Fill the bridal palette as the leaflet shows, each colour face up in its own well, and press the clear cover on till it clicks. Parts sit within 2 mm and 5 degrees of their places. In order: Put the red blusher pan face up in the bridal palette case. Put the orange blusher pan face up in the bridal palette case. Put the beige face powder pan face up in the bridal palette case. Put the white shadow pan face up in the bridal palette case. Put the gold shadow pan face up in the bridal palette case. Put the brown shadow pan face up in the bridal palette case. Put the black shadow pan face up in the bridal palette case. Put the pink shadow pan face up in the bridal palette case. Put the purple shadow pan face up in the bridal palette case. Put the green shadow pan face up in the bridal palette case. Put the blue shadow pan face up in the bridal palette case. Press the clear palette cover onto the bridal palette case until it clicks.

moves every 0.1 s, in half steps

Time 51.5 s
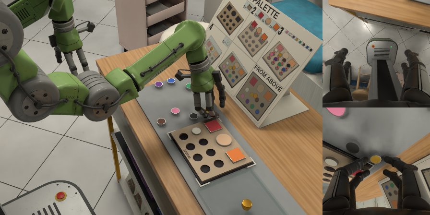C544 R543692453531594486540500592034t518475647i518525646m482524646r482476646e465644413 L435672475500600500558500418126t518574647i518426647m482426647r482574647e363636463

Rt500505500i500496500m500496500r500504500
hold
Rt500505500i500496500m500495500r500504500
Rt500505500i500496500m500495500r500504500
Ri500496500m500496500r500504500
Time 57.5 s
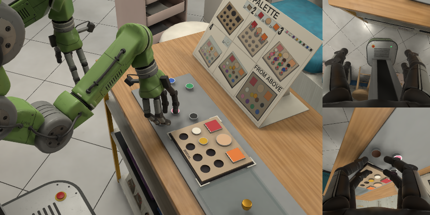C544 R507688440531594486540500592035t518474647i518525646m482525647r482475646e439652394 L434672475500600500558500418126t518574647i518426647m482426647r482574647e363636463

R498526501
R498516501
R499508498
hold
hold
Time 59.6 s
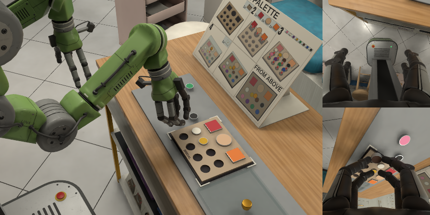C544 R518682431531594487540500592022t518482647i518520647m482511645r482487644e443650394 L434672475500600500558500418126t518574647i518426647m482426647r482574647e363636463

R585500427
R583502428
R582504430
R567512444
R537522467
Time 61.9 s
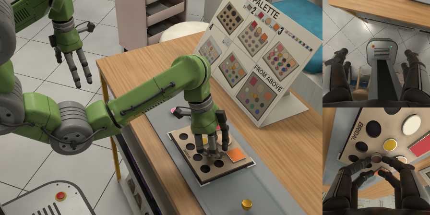C544 R542689410531594486540500592022t518482647i518520647m482511645r482487644e453651393 L435672475500600500558500418126t518574647i518426647m482426647r482574647e363636463

Rt500499500i500501500m500501500r500499500
Rt500498500i500502500m500502500r500498500
Rt500498500i500503500m500503500r500497500
Rt500497500i500504500m500504500r500496500
Rt500493500i500508500m500510501r500493501
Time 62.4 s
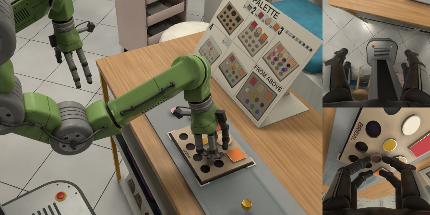C544 R542689411531594486540500592027t518479647i518522646m482514645r482484644e453651393 L435672475500600500558500418126t518574647i518426647m482426647r482574647e363636463

Rt500492500i500508500m500510502r500492502
Ri500507500r500493502
Rt500496500i500505500m500505501
R498490501t500498500
R498474501t500499500i500501500m500501500
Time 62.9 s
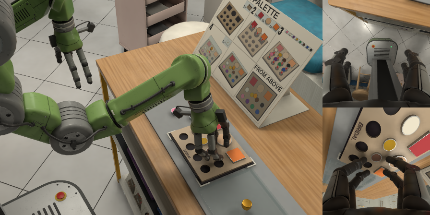C544 R542688411531594486540500592043t518472647i518530646m482524646r482476646e453651393 L435672475500600500558500418126t518574647i518426647m482426647r482574647e363636463

R491464524t500505499i500494499m500495499r500505499
R479466559500504500500t500506499i500492499m500493499r500506499
R471474589500506500500t500502500i500497500m500501500r500498500
R467488604500508500500i500499501m500504501r500496501
R464498607500508500500
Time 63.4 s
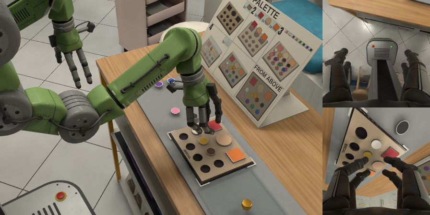C544 R536682430531594485544500590034t518475646i518525646m482523646r482476646e455648399 L435672475500600500558500418126t518574647i518426647m482426647r482574647e363636463

R465502605500508500500
R471510584
R482520551503502501500
R491522522503502501500
R496514506
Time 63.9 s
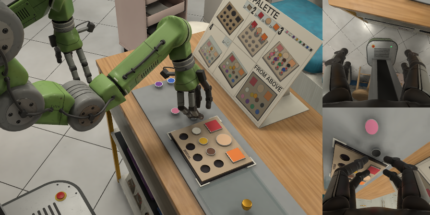C544 R531686446530594483548500588034t518475646i518525647m482524647r482476647e456647407 L435672475500600500558500418126t518574647i518426647m482426647r482574647e363636463

hold
hold
hold
R499514498e496498497 Le500502500
R497526499
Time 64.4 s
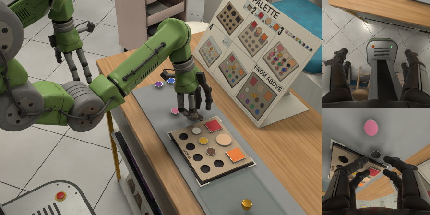C544 R531689446530594484548500588034t518475646i518525647m482524647r482476647e456647407 L434672475500600500558500418126t518574647i518426647m482426647r482574647e363636463

R497526499
R497518499
R499508498
hold
hold
Rt500502500i500497500m500497500r500503500
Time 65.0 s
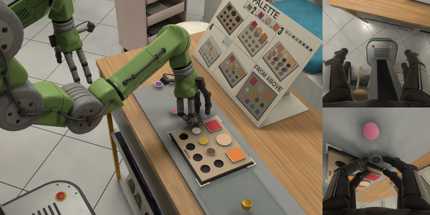C544 R531692446530594484548500588034t518475646i518525647m482524647r482476647e455648406 L435672475500600500558500418126t518574647i518426647m482426647r482574647e363636463

Rt500504500i500495500m500495500r500505500
Rt500504500i500495500m500495500
Rt500504500i500495500m500494500r500505500
Rt500504500i500495500r500504500
Rt500502500i500499500m500499500r500501500
Rt500503499i500495498m500495498r500504498
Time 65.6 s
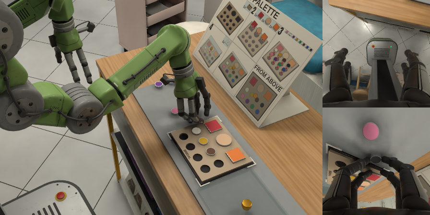C544 R531692446530594484548500588023t518480647i518519647m482517647r482482647e455648406 L435672475500600500558500418126t518574647i518426647m482426647r482574647e363636463

Rt500504499i500493498m500494498r500505498
R500496500t500505498i500492497m500493498r500506498
R499480498m500496499
R501464493i500493498
R511454466500498500500
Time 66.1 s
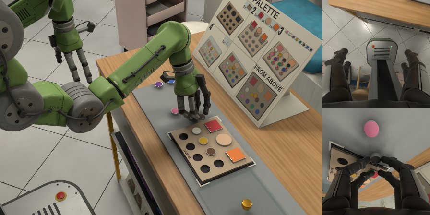C544 R531688445530594484548500588022t518480646i518518646m482511645r482488644e456647406 L435672475500600500558500418126t518574647i518426647m482426647r482574647e363636463

R522454434500496500500
R530470409500494500500
R535488397500494500500
R537498392498494501500
R539500391497494499500
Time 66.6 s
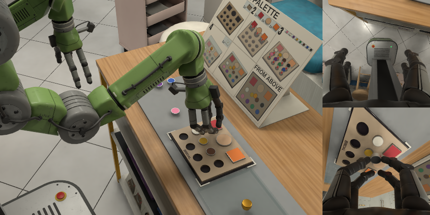C544 R539682422531594486543499590022t518480646i518518646m482510645r482489644e455648397 L435672475500600500558500418126t518574647i518426647m482426647r482574647e363636463

R536502394
R532508403499496498500
R521518432
R512526464
R503520488
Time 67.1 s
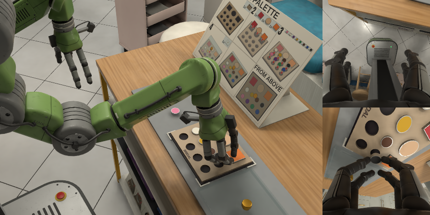C544 R547686402532594487540499592022t518481646i518518646m482510645r482489644e456650391 L435672475500600500558500418126t518574647i518426647m482426647r482574647e363636463

R499510498
hold
R497498499
hold
hold
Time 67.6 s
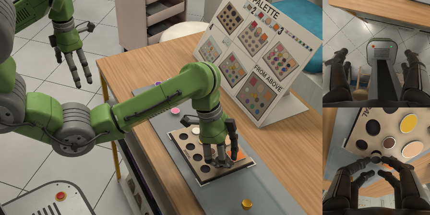C544 R547687401532594486540500592022t518480646i518518646m482510645r482489644e455650391 L435672475500600500558500418126t518574647i518426647m482426647r482574647e363636463

R498502501
R496508502
R496510502
R498508501
hold
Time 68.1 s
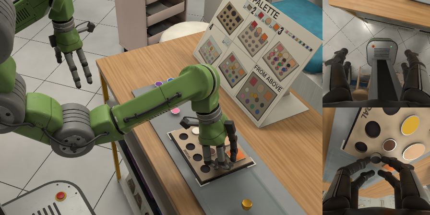C544 R547689401532594486540500592022t518481646i518518646m482510645r482489644e455651390 L435672475500600500558500418126t518574647i518426647m482426647r482574647e363636463

hold
Rt500504499i500494499
Rt500501500i500498500
Rt500499500i500501500m500501500r500499500
Rt500499500i500502500m500502500r500498500
Rt500498500i500503500m500503500r500497500
Rt500498500i500503500m500503500r500497500
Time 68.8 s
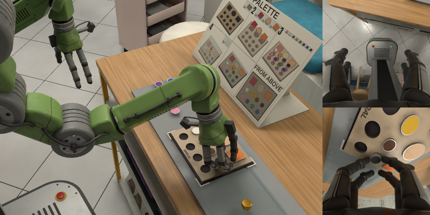C544 R547689401532594486540500592024t518479646i518519646m482512645r482487644e455651391 L435672475500600500558500418126t518574647i518426647m482426647r482574647e363636463

Rt500495500i500506500m500507501r500493501
Rt500494500i500507500m500510501r500491501
Rt500494500i500507500m500510501r500492501
Rt500495500i500505500m500507501r500494501
R497496499i500504501
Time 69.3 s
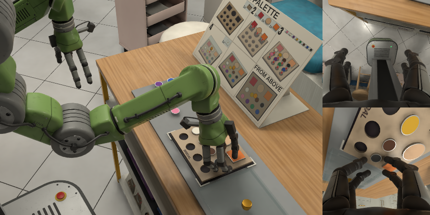C544 R547689401532594486540500592038t518472646i518526646m482523646r482477645e455651391 L435672475500600500558500418126t518574647i518426647m482426647r482574647e363636463

R497484499t500499500i500501500m500500501r500499501
R494470507t500505499i500494499m500494499r500505499
R479464534t500506499i500492498r500506499
R459468563t500503500i500499500m500502500r500498500
R448480582i500499500m500501500r500499500
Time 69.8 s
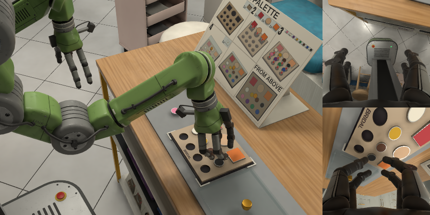C544 R542683408532594486540500592031t518475646i518522645m482520646r482480645e454649392 L435672475500600500558500418126t518574647i518426647m482426647r482574647e363636463

R443492591t500500501i500503501m500505501r500495501
R442500594i500502501r500497501
R444500593501498502500
R442498594
R442498594
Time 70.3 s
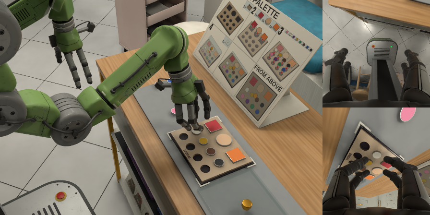C544 R528682433532594486540500592034t518475646i518525646m482524646r482475646e450649399 L435672475500600500558500418126t518574647i518426647m482426647r482574647e363636463

R445502590
R449508584
R466516558
R481522529
R491518509
